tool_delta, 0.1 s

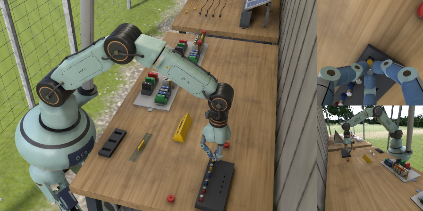R 199 877 869, 1 100 0, 96 -1 -28, 5, tips 0 -11 146, 9 5 146, -9 5 146. Base. Camera 935, 0 60 80, 100 0 0

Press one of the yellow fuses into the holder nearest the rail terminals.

R500500496500500481495t500511494i486491491m514492491 B500500500
